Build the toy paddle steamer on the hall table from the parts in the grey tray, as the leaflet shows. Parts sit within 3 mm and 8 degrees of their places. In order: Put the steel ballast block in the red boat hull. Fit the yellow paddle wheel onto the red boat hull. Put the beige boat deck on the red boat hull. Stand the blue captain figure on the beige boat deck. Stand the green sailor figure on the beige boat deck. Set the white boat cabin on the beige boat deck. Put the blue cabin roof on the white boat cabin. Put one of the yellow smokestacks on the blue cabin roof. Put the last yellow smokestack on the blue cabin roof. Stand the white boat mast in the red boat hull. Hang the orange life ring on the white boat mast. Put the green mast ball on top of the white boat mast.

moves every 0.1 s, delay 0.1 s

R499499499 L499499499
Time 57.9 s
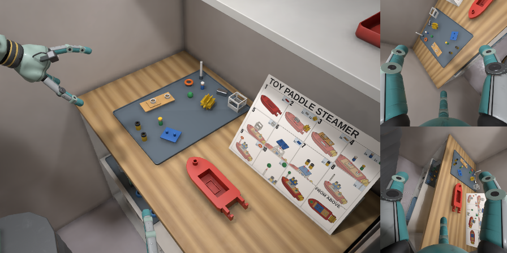C549 R478659305473553580585474546142t500418647i571541647m429541647e497666200 L422632412556573539533524409142t500582647i571459647m429459647e323609402

L500499498
L502500497499501499500
L507501494497502498500
L512503491494503496500e508504506
L519505488491503494500e511505509
L524507484487504493500e513507511
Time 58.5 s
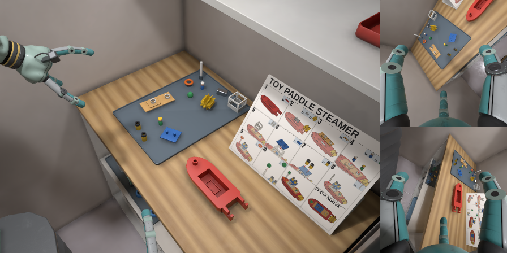C549 R478659305472553580585474546142t500418647i571541647m429541647e497666200 L424632410558573536531521407142t500582647i571459647m429459647e324610403

L530507479484505491500e517508513
L534507474480506490500e520511515
L538507470477507489500e522513516
L541505466473507488500
L543503461469506487500
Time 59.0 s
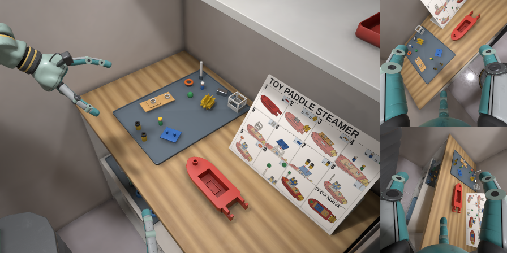C549 R478659305472553580585474546142t500418647i571541647m429541647e497666200 L438636401569572513525493404142t500582647i571459647m429459647e331613408

L545499458465505487500
L545496456462505487500
L545492456458504488500
L545488457455503489500
L545484459452501491500
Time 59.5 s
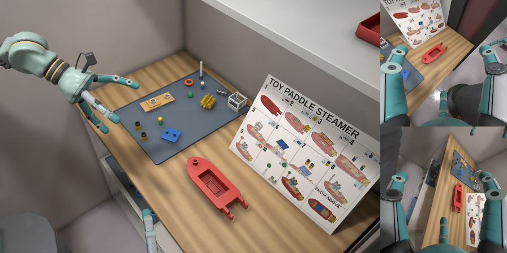C549 R478659305472553580585474546142t500418647i571541647m429541647e497666200 L457636382580554473512441420142t500582647i571459647m429459647e344622415

L544482463450500493500e544527512
L544481469448499496500e544526510
L544481476446498498500e546525507
L544483482446497500500e545527505
L544488489446495502500e545529502
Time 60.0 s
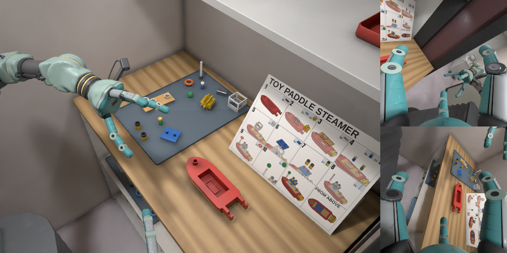C549 R478659305472553580585474546142t500418647i571541647m429541647e497666200 L477627366583515446506402483142t500582647i571459647m429459647e363632420

L545494495447494504500
L545501499448493506500e545528497
L544508502450493507500e544526495
L542516505453492509500e543526492
L540523506456491509500e541525490
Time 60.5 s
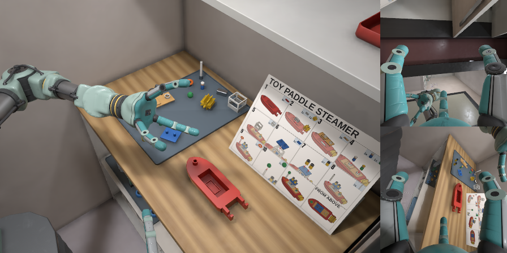C549 R478659305472553580585474546142t500418647i571541647m429541647e497666200 L499626364588478458512425565142t500582647i571459647m429459647e385646419

L537528506459490510500e539523489
L534533505463490510500e536521488
L530536503466490510500e534519487
L526537501470490510500e532518486
L521537499474491510500e529516486
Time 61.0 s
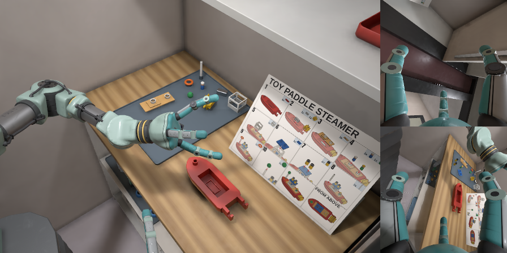C549 R478659305472553580585474546142t500418647i571541647m429541647e497666200 L515639368596476485509476597142t500582647i571459647m429459647e400655413

R499499499 L517535498477491509500e525514487
L514532497481492508500e523512488
L510528496484493507500e520510489
L508524497488494506500e517508490
L505519497491495505500e513506492
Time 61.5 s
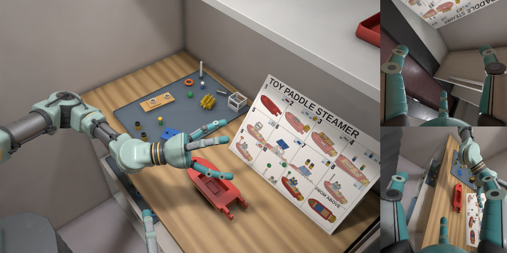C549 R478659305472553580585474546142t500418647i571541647m429541647e497666200 L522653367599486502499505600142t500582647i571459647m429459647e408660409

L503513497493496503500e510504494
L501508498496497502500e507503496
hold
hold
hold
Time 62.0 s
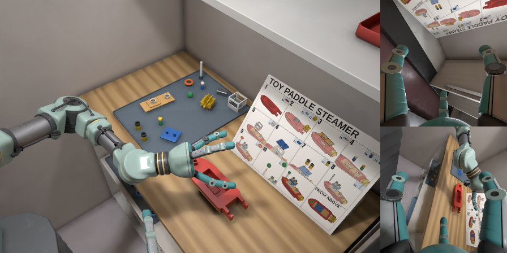C549 R478659305472553580585474546142t500418647i571541647m429541647e497666200 L524660367599492509493515599142t500582647i571459647m429459647e411662407

hold
hold
L498498499
L498497499
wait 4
R499495499e500497500 L498494500e500496500
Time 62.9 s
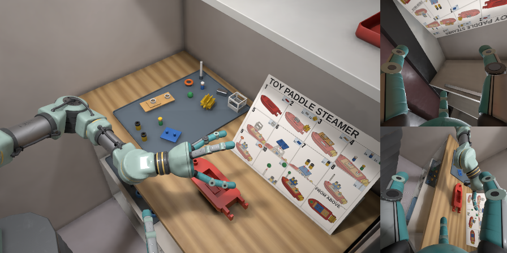C549 R478659305472553580585474546142t500418647i571541647m429541647e497666200 L524659367599492509493515599142t500582647i571459647m429459647e411661407

R499488499e500489500 L498487500e500488500
R499478500e500480501 L498477499e501479500
R499470500e501472502 L499469499e502472500
R498465500e502469503 L499465499e502469500
R499467499e502470501 L499467499e502470500
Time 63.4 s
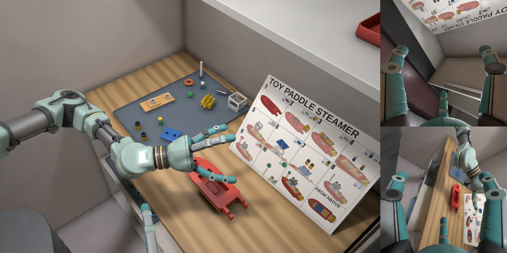C549 R478651305472553580585474546142t500418647i571541647m429541647e498660200 L524652367599492509493515599142t500582647i571459647m429459647e411656407

R499471499e501473501 L499472499e501473500
R499476499e499477500 L499477500e501476499
R499482500e497480498 L499482500e500480498
hold
hold
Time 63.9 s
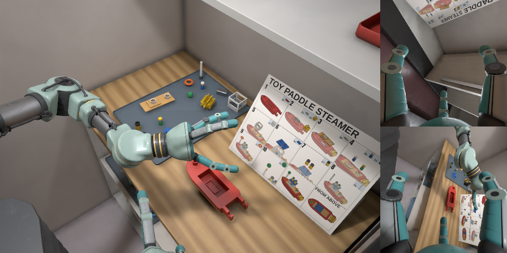C549 R478640305472553580585474546142t500418647i571541647m429541647e498648200 L524641367599492509493515599142t500582647i571459647m429459647e412644407

hold
hold
hold
hold
B500501499
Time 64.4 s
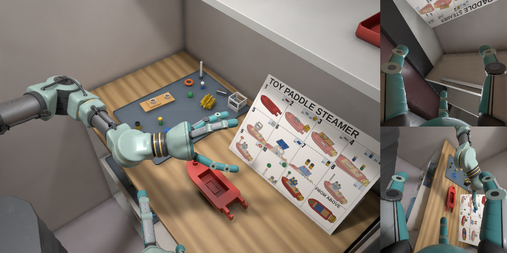C549 R478640305472553580585474546142t500418647i571541647m429541647e497647199 L524641367599492509493515599142t500582647i571459647m429459647e411643407

B499505493
B498512483
B497521471
B496529460
R496498504 B495537450
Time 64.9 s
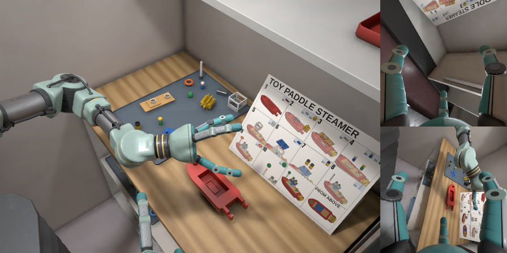C549 R477640304477553582587474541142t500418647i571541647m429541647e491647199 L526641363600492503498515599142t500582647i571459647m429459647e415643410

B495543441
B494549433
B494553427
B494557422
B494560419
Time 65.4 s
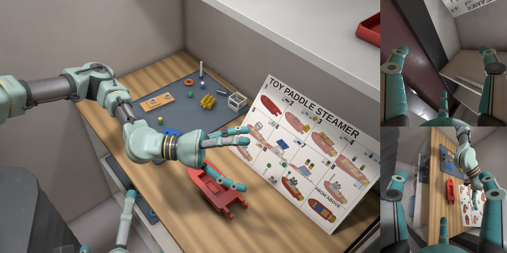C549 R469640306499553585595474517142t500418647i571541647m429541647e454647200 L531641350597492477524515596142t500582647i571459647m429459647e437643424

B494561417
B494561416
B494560418
B494558421
B494555426
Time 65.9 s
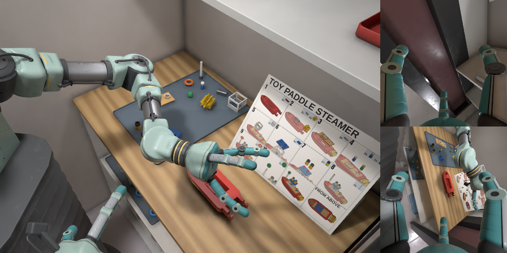C549 R461640311524553581596474489142t500418647i571541647m429541647e416647213 L533641335586492450551515585142t500582647i571459647m429459647e465643432

B495550431
B495544439
B495538448
B496531458
B497523468
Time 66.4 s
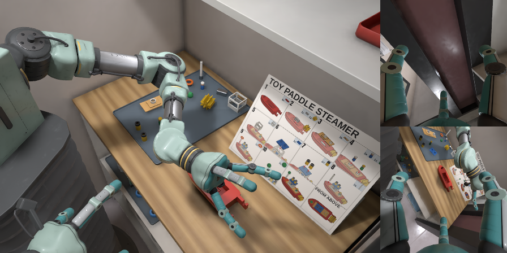C549 R456640315540553575592474469142t500418647i571541647m429541647e392647228 L532641324574492433567515573142t500582647i571459647m429459647e485643432

B498515479
B499507490
hold
hold
hold
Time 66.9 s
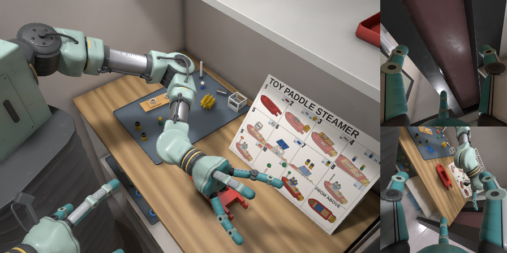C549 R456640315543553573590474466142t500418647i571541647m429541647e388647232 L532641321571492430570515570142t500582647i571459647m429459647e489643432

hold
hold
L500500507499498501500t500497500i497502500m503502500
L500502512498495503500t500488500i490506500m510506500
L501505522496491506500t500488500i490506500m510506500
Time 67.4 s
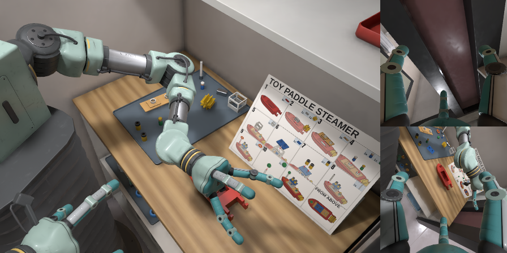C549 R456640315543553573590474466142t500418647i571541647m429541647e388647232 L532641322573492432568516571139t500578647i567461647m433461647e489643433

L501507531495487508500t500490500i490505500m510505500
L502509538494483510500t500493500i491505500m509505500
L503510542493481511500t500494500i490506500m510506500e488516508
L504511543493481511500t500495500i491506500m509506500
L504510544493481511500t500494500i491506500m509506500
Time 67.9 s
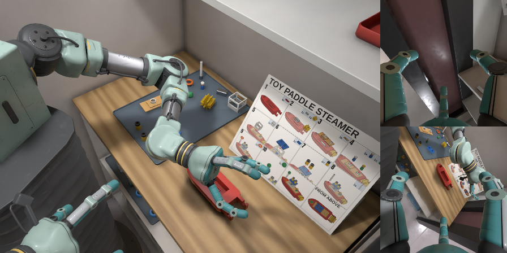C549 R455640315543553573590474466142t500418647i571541647m429541647e388647232 L534645336586498449549530582109t500565647i553469647m447469647e485649436

L504511543493481511500t500493500i490506500m510506500
L504510543493480511500t500492500i490505500m510505500
L504510542493480512500t500492500i490505500m510505500e490515502
L504510543493481512500t500492500i496502500m504502500
L504510543493481511500t500492500i496503500m504503500
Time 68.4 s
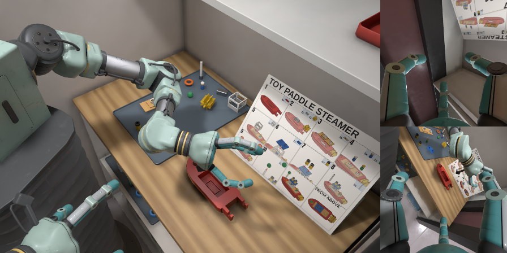C549 R456640315543553573590474466142t500418647i571541647m429541647e388647232 L537650356596510475518545588081t500554647i540477647m460477647e479656440

L505511544493481511500t500492500i497502500m503502500
L504511545493481511500t500500499i498501500m502501500
L503512546493481512500t500492498i487507497m513507497e489511504
L502513548493482512500t500497500i499501500m501500500
L501513550493482512500t500495500
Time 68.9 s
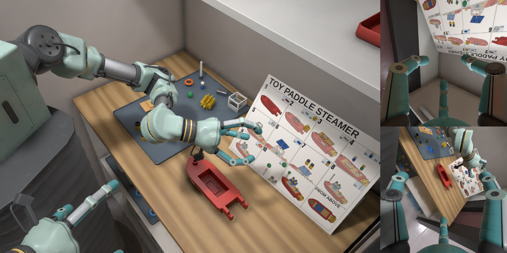C549 R456640315543553573590474466142t500418647i571541647m429541647e388647232 L539657378596528502482555582061t500544646i531482646m469482646e473662443

L500515553493483512500t500498501i505497501m495497501
L499516555493484512500e486501520
L498518558493485512500
L498518560493485513500
L497519561493485513500
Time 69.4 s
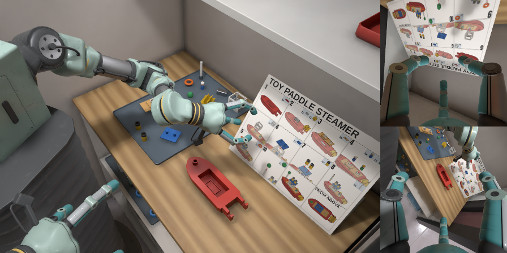C549 R456640315543553573590474466142t500418647i571541647m429541647e388647232 L540665400588544518457557570067t500542647i536479647m464479647e467662450

L497519561492486513500e484486532
L496520561492486513500e484481534
L496520561492486513500e485477534
L496520562493486513500
L496520562493486513500
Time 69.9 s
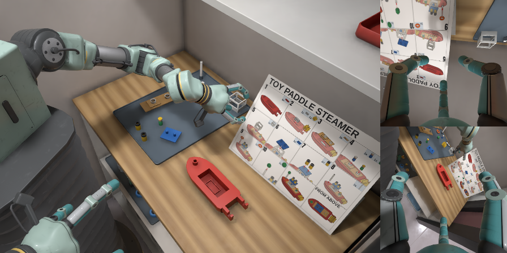C549 R456640315543553573590474466142t500418647i571541647m429541647e388647232 L538676430570565530430552550067t500542647i536479647m464479647e458654468

L496519562493486513500
L496520561493486513500
L497520561493486513500
L497520561492486513500
L497519562492486512500
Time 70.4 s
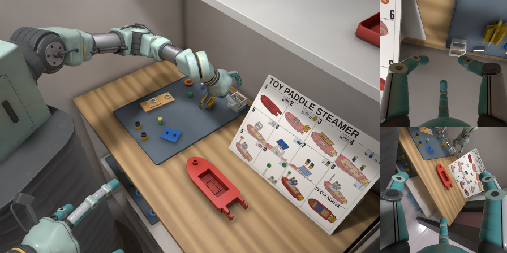C549 R456640315543553573590474466142t500418647i571541647m429541647e388647232 L537685454551579535414542530067t500542647i536479647m464479647e453644478

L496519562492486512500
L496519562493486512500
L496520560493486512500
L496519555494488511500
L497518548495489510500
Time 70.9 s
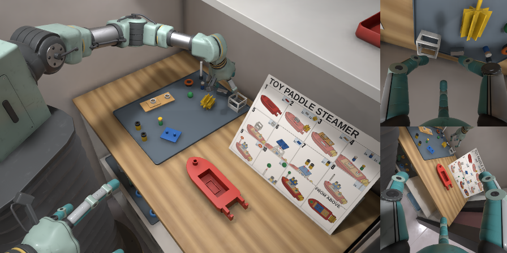C549 R456640315543553573590474466142t500418647i571541647m429541647e388647232 L536694481528590533404527507067t500542647i536479647m464479647e452638482

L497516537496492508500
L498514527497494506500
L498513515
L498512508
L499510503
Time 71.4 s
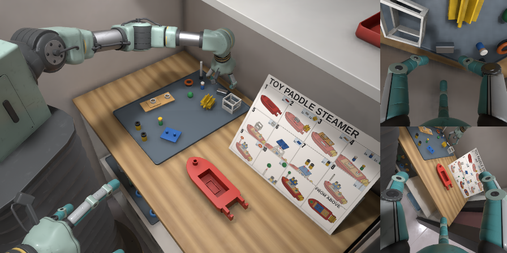C549 R456640315543553573590474466142t500418647i571541647m429541647e388647232 L536703495515594530401517496067t500542647i536479647m464479647e456641478

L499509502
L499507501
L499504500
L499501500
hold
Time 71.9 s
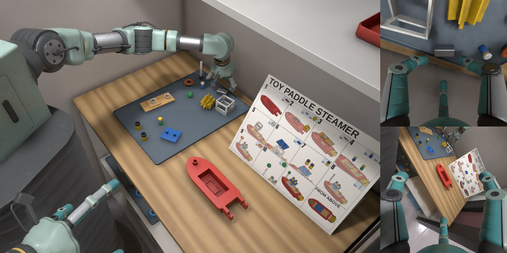C549 R456640315543553573590474466142t500418647i571541647m429541647e388647232 L536706496515594530402517496067t500542647i536479647m464479647e457643476

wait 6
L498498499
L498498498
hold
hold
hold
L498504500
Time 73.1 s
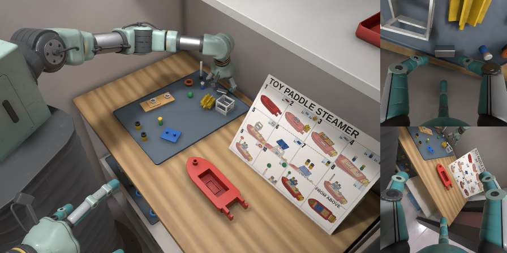C549 R456640315543553573590474466142t500418647i571541647m429541647e388647232 L536706496515594531402517496067t500542647i536479647m464479647e457643476

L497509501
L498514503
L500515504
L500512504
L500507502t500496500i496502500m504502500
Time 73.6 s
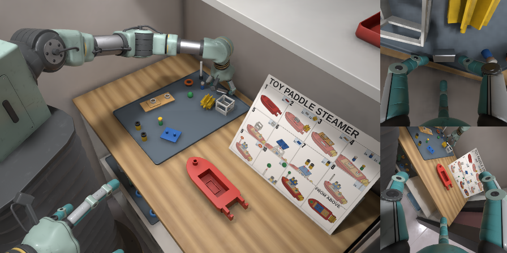C549 R456640315543553573590474466142t500418647i571541647m429541647e388647232 L536712497515594531402517496067t500542647i536479647m464479647e457645475

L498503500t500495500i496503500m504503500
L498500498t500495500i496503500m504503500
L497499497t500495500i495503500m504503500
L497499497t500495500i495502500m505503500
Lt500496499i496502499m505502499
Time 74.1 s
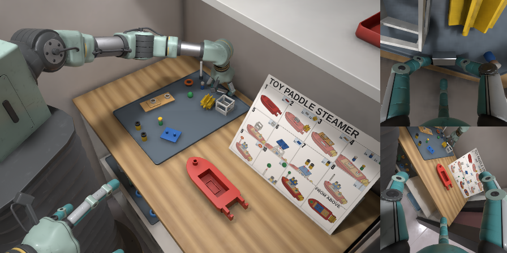C549 R456640315543553573590474466142t500418647i571541647m429541647e388647232 L536713497515594531402517496055t500535647i531482647m469482647e458646474

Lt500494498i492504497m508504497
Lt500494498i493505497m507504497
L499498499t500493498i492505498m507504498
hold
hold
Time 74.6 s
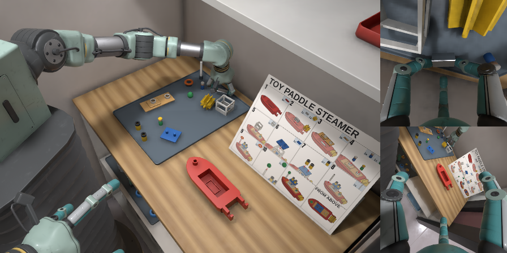C549 R456640315543553573590474466142t500418647i571541647m429541647e388647232 L536714496515594531402517496043t500532646i526483646m478487644e457647474

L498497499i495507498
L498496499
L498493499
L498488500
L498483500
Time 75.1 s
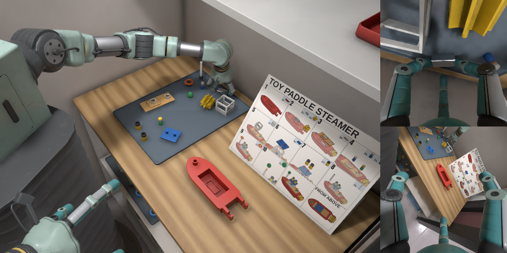C549 R456640315543553573590474466142t500418647i571541647m429541647e388647232 L536713496515594531402517496042t500532646i526483646m480488644e457646474

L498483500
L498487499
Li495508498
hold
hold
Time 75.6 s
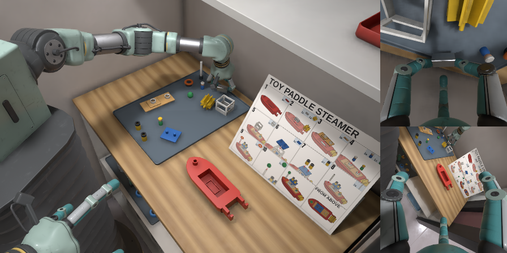C549 R456640315543553573590474466142t500418647i571541647m429541647e388647232 L536708496515594531402517496042t500532646i527483646m480488644e457644476

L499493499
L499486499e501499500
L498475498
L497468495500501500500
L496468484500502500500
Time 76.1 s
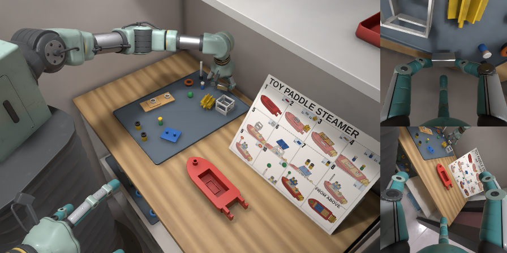C549 R456640315543553573590474466142t500418647i571541647m429541647e388647231 L536702496515594531402517496042t500532646i527483646m480488644e456642478

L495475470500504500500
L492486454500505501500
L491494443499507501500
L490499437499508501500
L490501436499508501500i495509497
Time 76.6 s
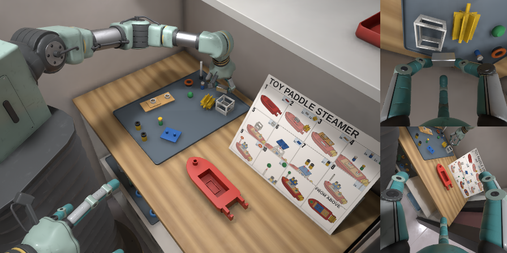C549 R456640315543553573590474466142t500418647i571541647m429541647e388647231 L534697480517594530401517503042t500532646i527483646m480488644e455639480

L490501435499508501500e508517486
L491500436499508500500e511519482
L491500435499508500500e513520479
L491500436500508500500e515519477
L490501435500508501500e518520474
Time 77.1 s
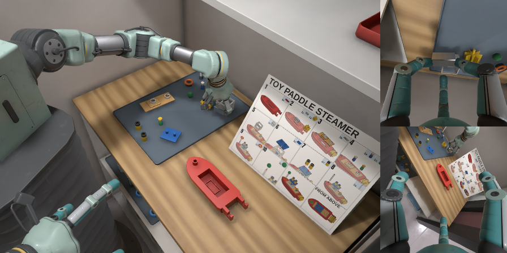C549 R456640315543553573590474466142t500418647i571541647m429541647e388647232 L530698452520594527402516515042t500532646i528484646m480488644e458645474

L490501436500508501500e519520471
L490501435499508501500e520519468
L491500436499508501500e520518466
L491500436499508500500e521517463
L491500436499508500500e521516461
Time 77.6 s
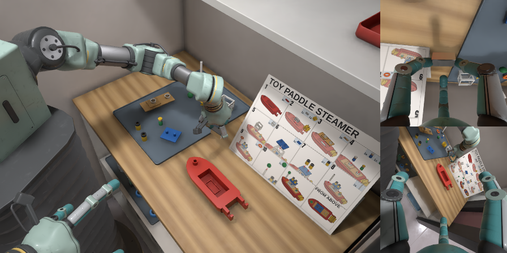C549 R456640315543553573590474466142t500418647i571541647m429541647e388647232 L526699421522595524405515528042t500532646i528484646m480488644e467654459

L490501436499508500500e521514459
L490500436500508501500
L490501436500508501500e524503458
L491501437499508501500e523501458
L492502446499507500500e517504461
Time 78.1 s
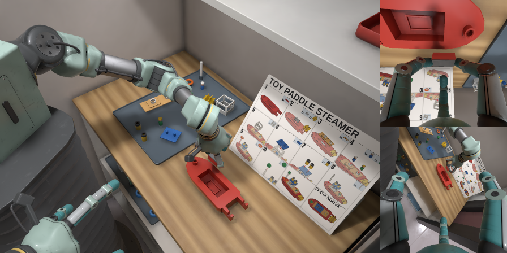C549 R456640315543553573590474466142t500418647i571541647m429541647e388647232 L522700396523595521409514538042t500532646i528484646m480488644e474658446

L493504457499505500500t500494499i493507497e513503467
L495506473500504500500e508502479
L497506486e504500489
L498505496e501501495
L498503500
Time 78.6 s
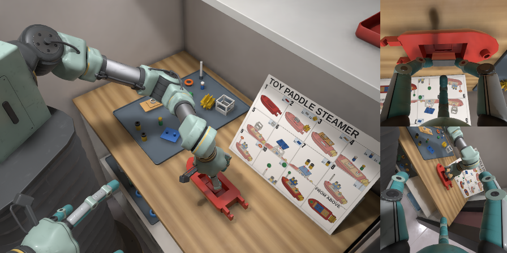C549 R456640315543553573590474466142t500418647i571541647m429541647e388647232 L520703381525595519411514544042t500532647i527484646m480488644e479658434

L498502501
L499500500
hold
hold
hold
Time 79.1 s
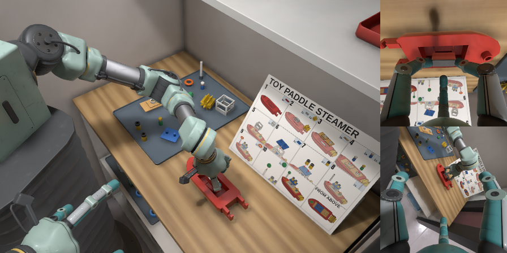C549 R456640315543553573590474466142t500418647i571541647m429541647e388647232 L520704381525595519411514544042t500532647i527484646m480488644e479659434

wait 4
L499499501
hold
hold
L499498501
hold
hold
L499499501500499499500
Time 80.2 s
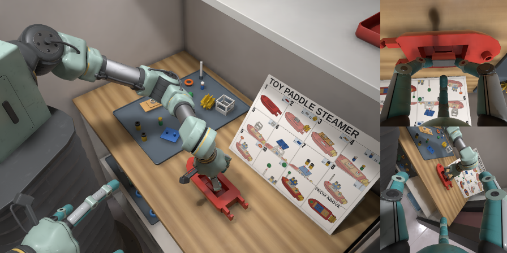C549 R456640315543553573590474466142t500418647i571541647m429541647e388647232 L520704381525595519411514544042t500532647i527484646m480488644e479659434

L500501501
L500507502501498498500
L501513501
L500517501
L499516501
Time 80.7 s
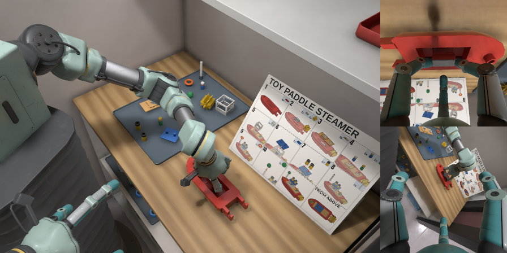C549 R456640315543553573590474466142t500418647i571541647m429541647e388647232 L521708381526594520411515543042t500532647i527484646m480488644e478660434

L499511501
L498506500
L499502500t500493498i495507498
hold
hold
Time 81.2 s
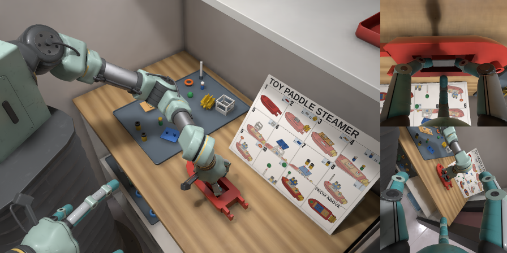C549 R455640315543553573590474466142t500418647i571541647m429541647e388647232 L521712382526594521411516543042t500532647i527484646m479488644e476663433

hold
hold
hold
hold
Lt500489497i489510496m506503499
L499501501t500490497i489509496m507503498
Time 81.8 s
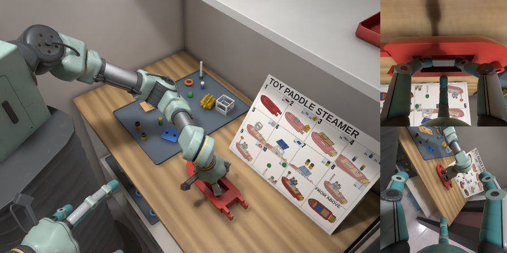C549 R456640315543553573590474466142t500418647i571541647m429541647e388647232 L521712382526594521411516543043t500532647i528484646m479488644e476663433

Lt500497499i496503499m502501499
L499501501t500502500i502500500m499499500
L500500501t500503500i503499500m497498500
Lt500504500i504499500m496498501
L501497502
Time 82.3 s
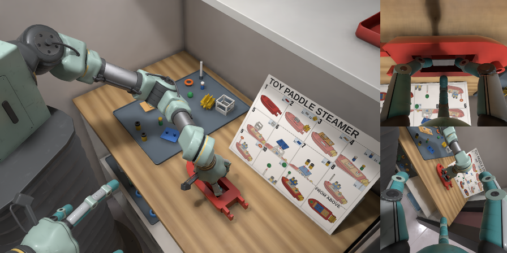C549 R455640315543553573590474466142t500418647i571541647m429541647e388647232 L521712382526594521411516543044t500534647i529483646m479488643e476663433

L500494502m496498501
L500485501i503498500m497498501
L499477500i501499500m496498501
L499474500m495497502
L499478501m495497502
